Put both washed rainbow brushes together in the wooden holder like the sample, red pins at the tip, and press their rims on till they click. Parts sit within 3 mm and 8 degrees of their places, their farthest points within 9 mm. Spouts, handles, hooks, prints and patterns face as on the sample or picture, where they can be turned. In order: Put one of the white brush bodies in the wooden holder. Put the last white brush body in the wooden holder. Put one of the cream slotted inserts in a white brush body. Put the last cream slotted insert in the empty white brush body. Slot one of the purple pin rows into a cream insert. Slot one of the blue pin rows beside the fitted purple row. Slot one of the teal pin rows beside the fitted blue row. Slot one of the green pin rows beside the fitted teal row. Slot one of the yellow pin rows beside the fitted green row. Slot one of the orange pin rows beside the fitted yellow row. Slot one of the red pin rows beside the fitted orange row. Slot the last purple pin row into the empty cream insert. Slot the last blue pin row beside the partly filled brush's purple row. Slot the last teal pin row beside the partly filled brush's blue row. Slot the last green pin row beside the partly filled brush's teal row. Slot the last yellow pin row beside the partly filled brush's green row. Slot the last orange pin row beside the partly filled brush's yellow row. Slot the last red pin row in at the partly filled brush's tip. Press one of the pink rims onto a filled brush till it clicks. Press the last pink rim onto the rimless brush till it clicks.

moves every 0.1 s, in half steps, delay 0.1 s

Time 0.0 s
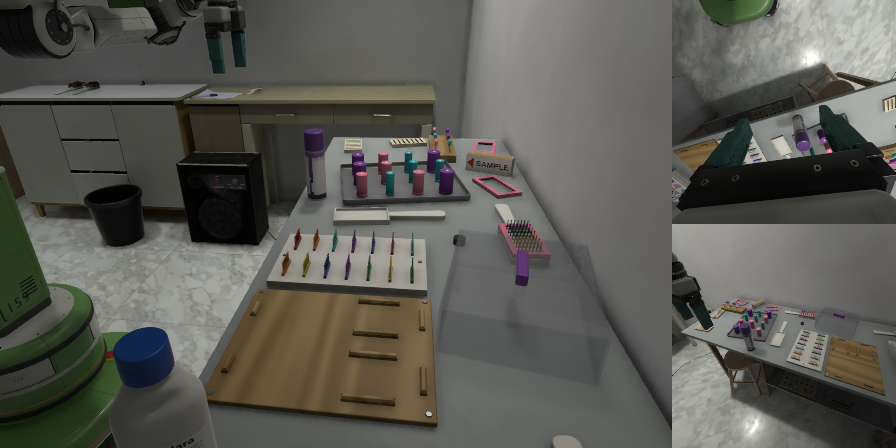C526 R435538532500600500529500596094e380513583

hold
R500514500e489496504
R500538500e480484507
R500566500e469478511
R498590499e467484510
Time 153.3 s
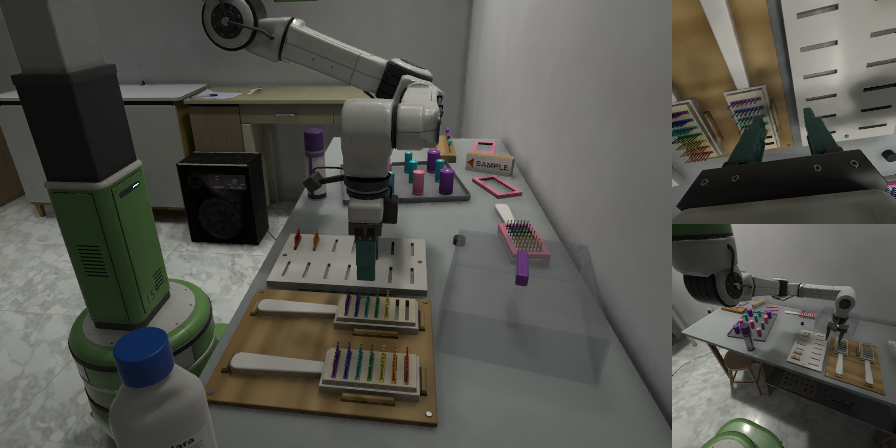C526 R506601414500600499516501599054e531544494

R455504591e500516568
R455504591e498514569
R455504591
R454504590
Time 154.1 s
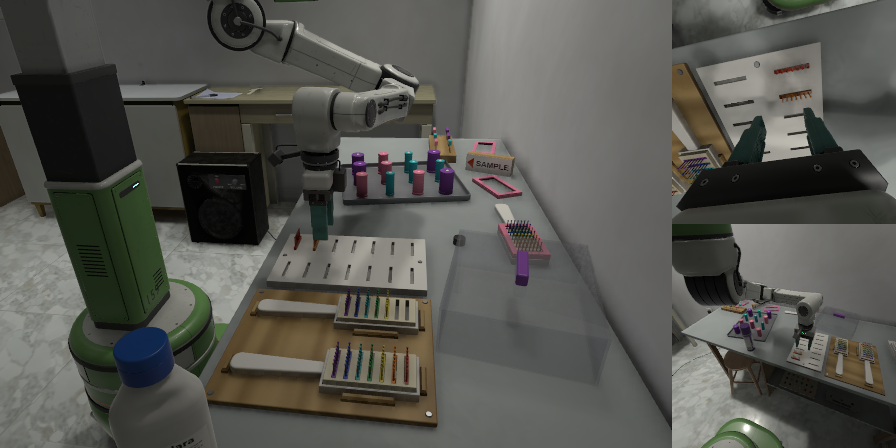C526 R487604452500600499516501599054e528551524

R493538511
R500526500
hold
hold
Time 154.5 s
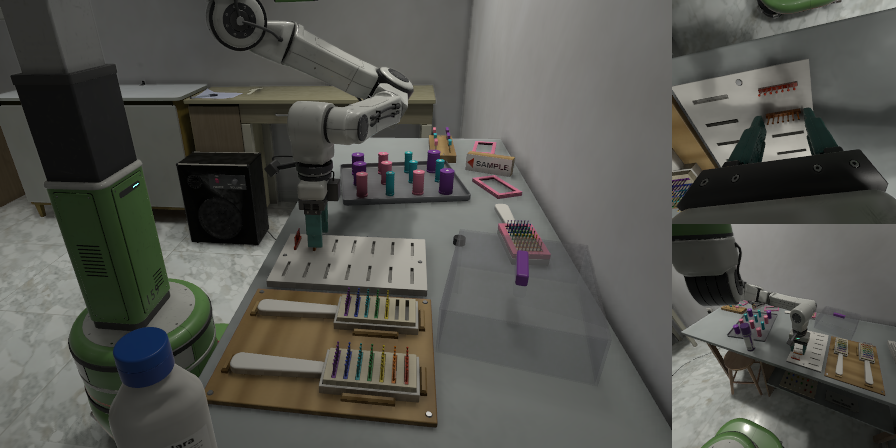C526 R485611456500600500516500599054e526553528

R500498500
R500498500500500500485
hold
hold
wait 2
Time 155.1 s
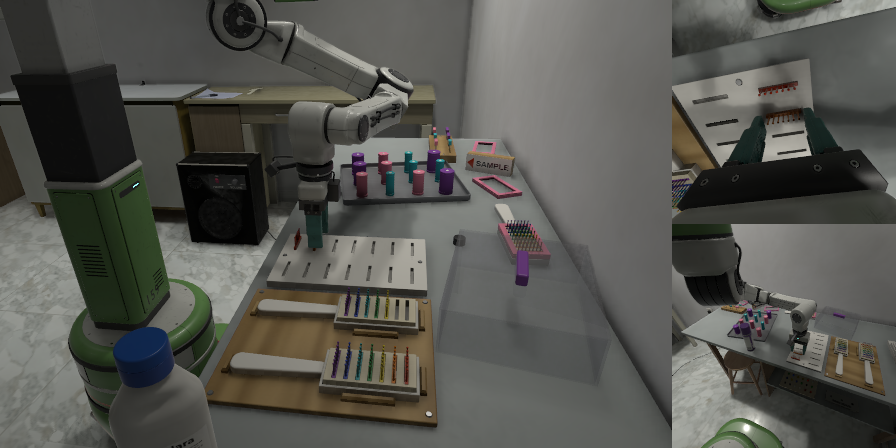C526 R485611456500600500516500599046e526553528

hold
hold
R500500500500500500496
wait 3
R500486500
R499468498
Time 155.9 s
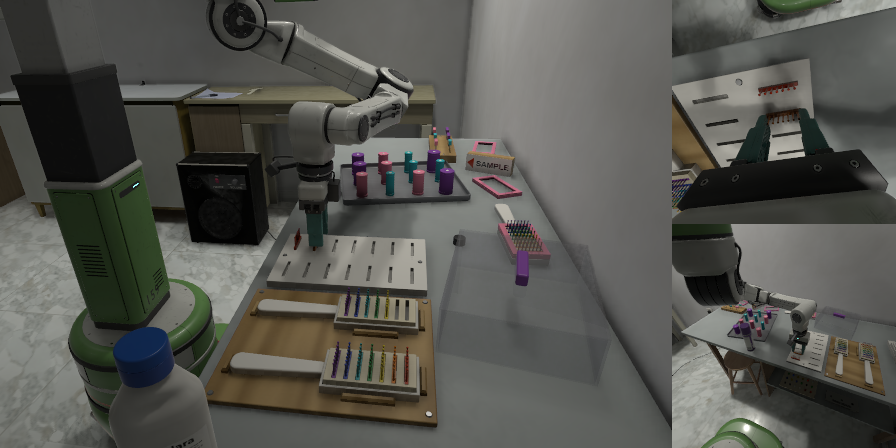C526 R485610456500600500516500599042e526553528

R504448492
R511438479e519470470
R528452449
R545474419
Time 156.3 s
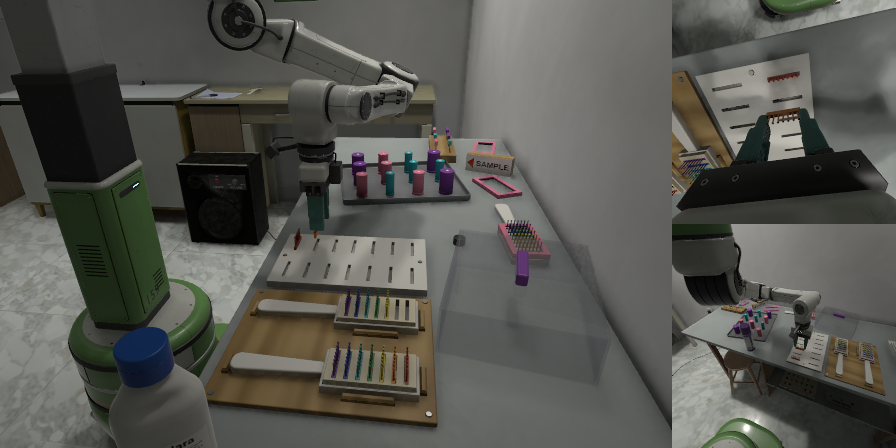C526 R487599453500600500516500599042e529549524

R552490406
R554496403e509482426
R554498403e507480427
R554498403e503482427
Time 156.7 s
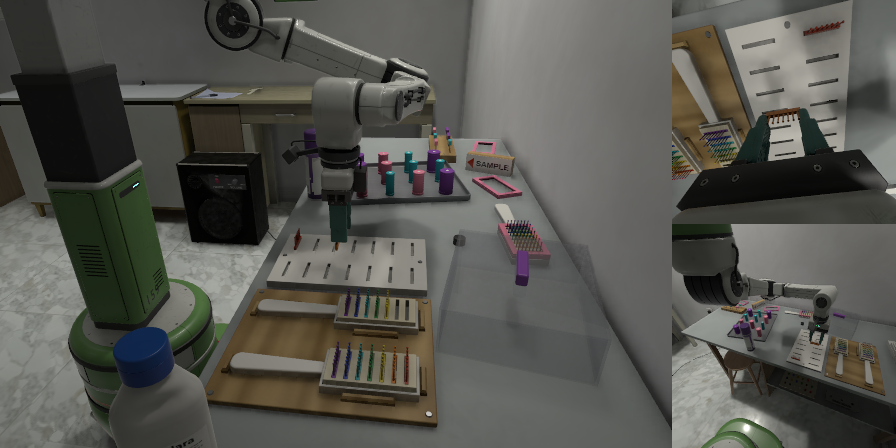C526 R499597430500600500516500599042e532544506

R554498405e499482428
R554498403
R554496403
R553500406
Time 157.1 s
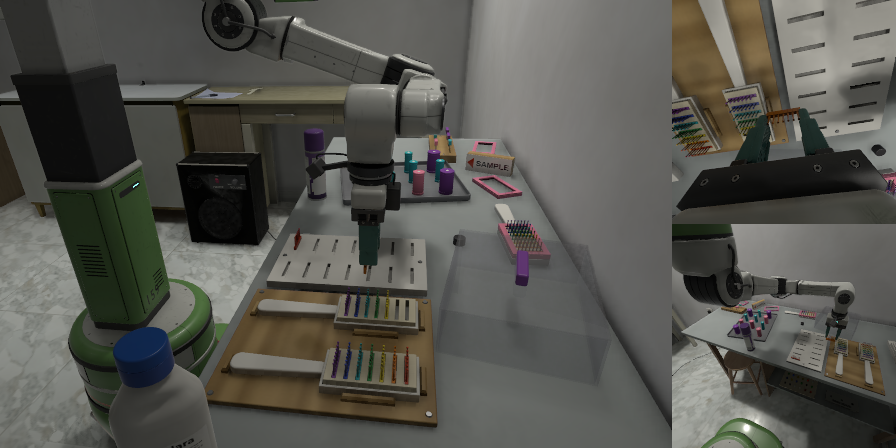C526 R509597412499600500516500599042e532541494

R547510419
R536522436
R521532464e489500470
R508536488
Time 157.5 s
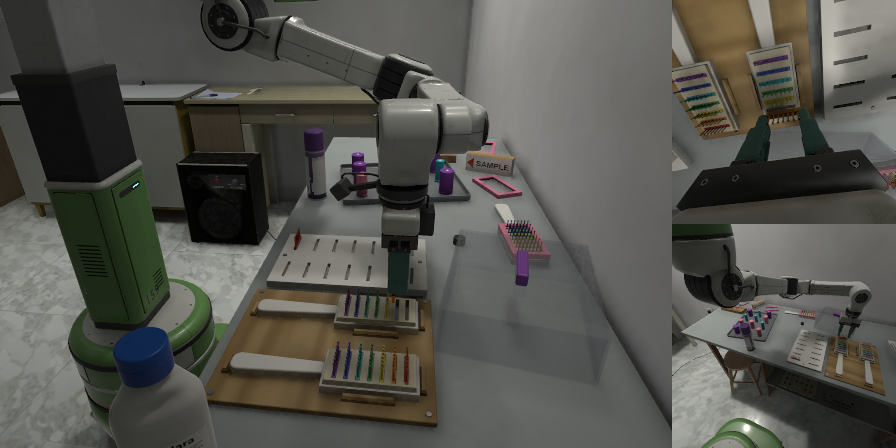C526 R518599396499600500516500599042e528540479

R503524501
R501510502
hold
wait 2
R500502500
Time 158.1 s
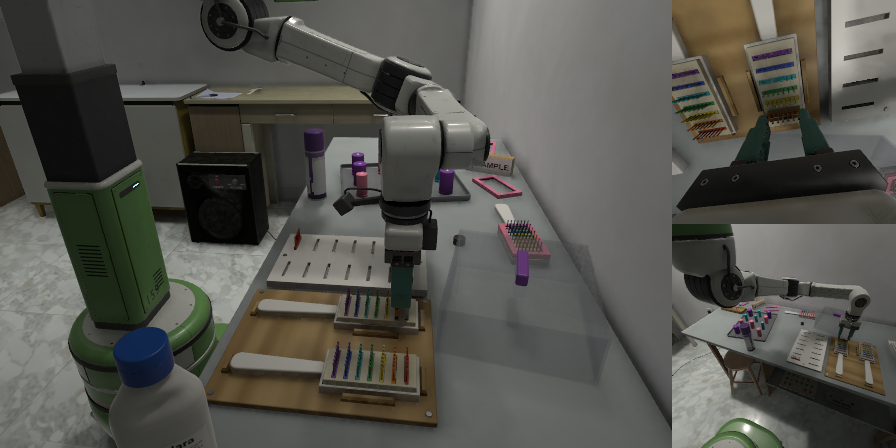C526 R518604396500600500516500599042e527541478

R500504500
R500508500
R500508500
R500506500
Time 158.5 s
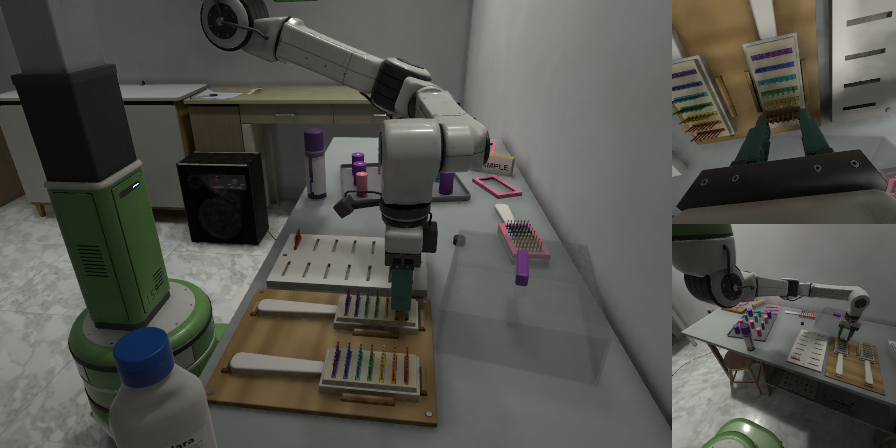C526 R519605396500600500516500599042e527541478

hold
hold
hold
R500508500500500500512
R500516500
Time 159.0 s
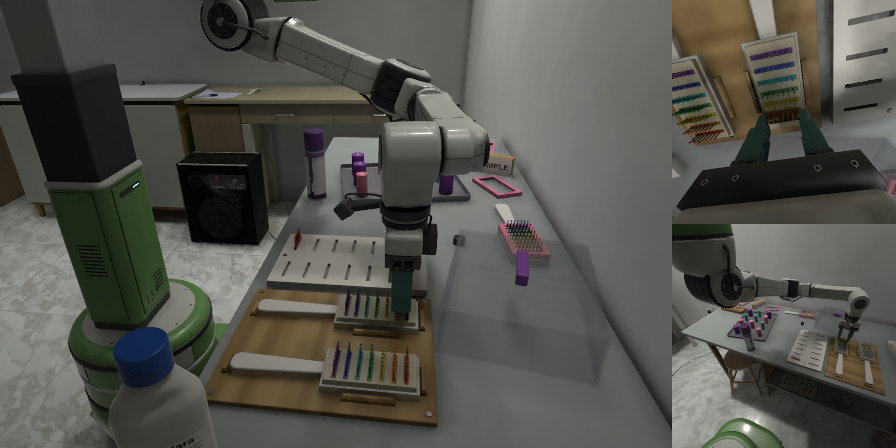C526 R519606396500600500516500599042e527542478

R498514501
hold
hold
hold
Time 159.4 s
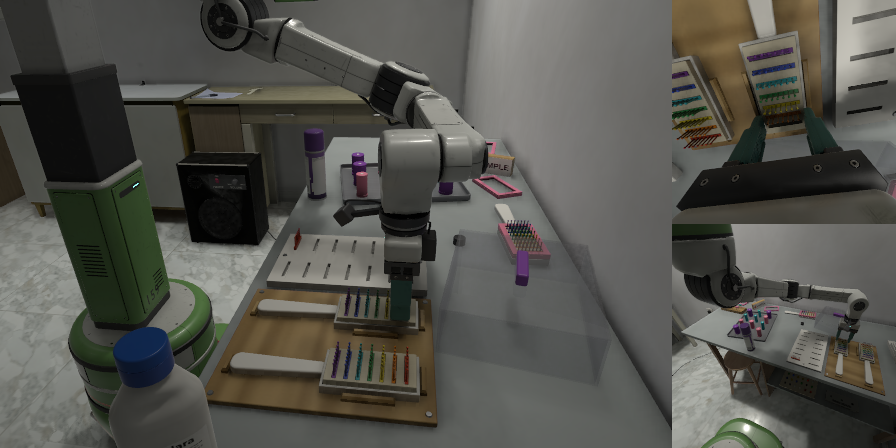C526 R518608396500600500516500599054e526543478

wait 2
R500482500
R497466503
R483464523
R467474549
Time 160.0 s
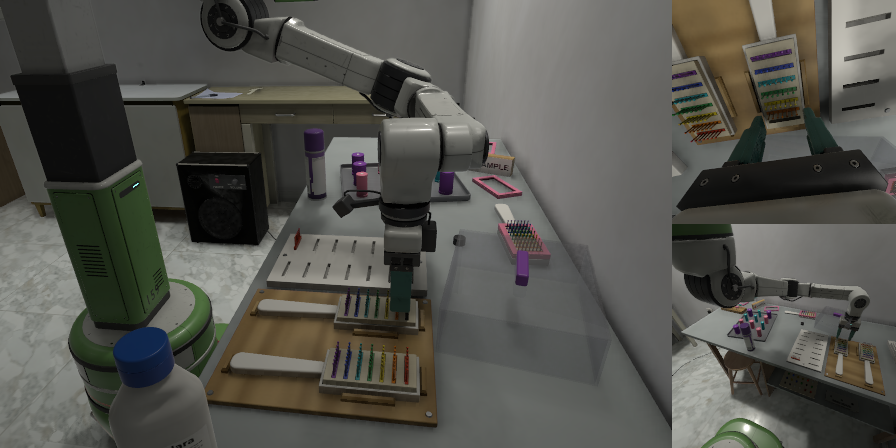C526 R518603396500600500516500599054e527542478

R452488571e517504558
R440498586
R436502592
R434504593
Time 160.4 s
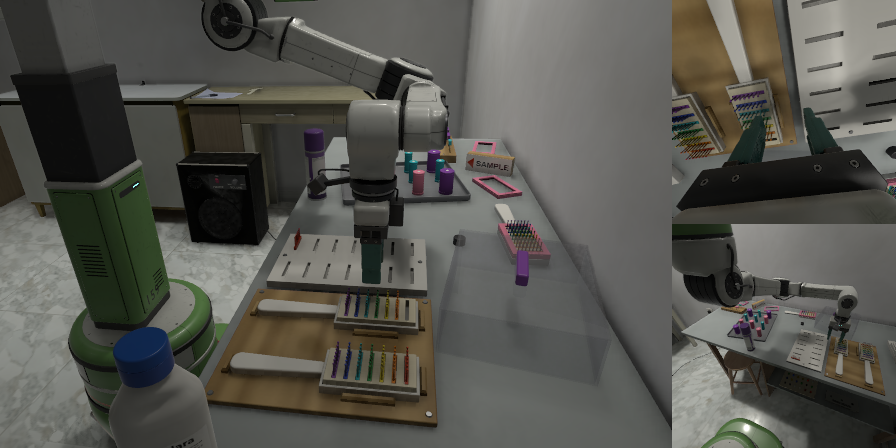C526 R507601412500600499516501599054e530543490

R434504593
R434504593e499516560
R436502592e498512558
R436502592e493516556
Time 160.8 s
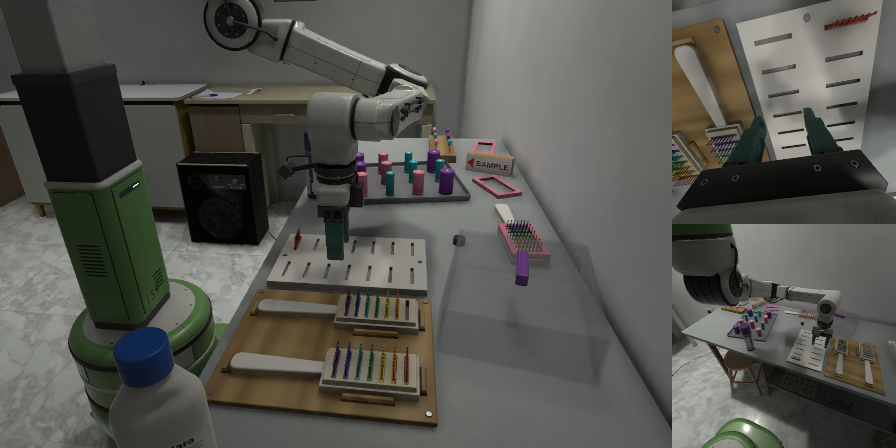C526 R493602432500600499516501599054e531548504

R434504593e490520555
R435506590e489518551
R446514578
R457524561
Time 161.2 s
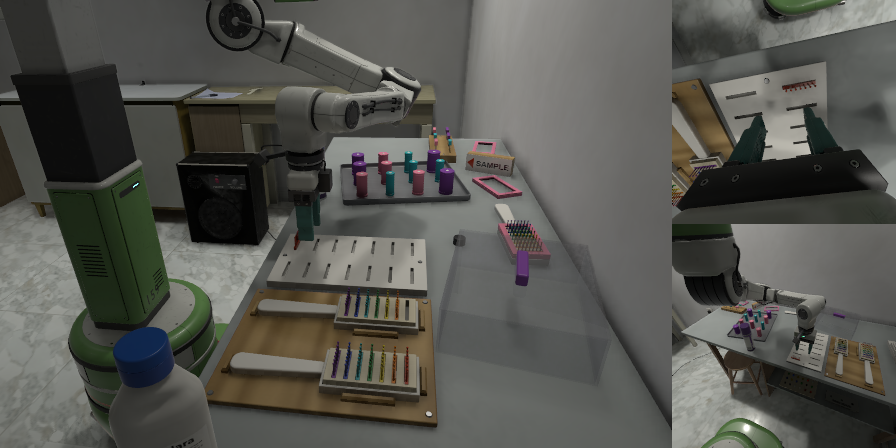C526 R480603451500600499516501599054e529551517

R475536535
R490538512
R499526503
hold
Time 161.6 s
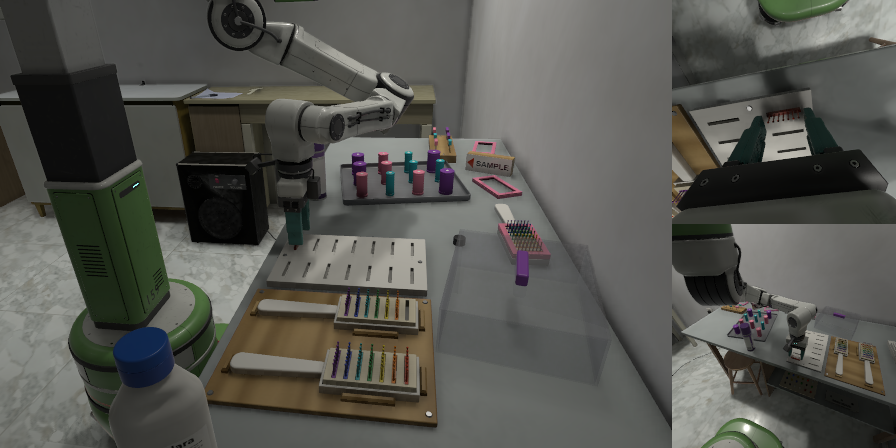C526 R475610458500600500516500599054e526555523

hold
hold
R500498500500500500485
hold
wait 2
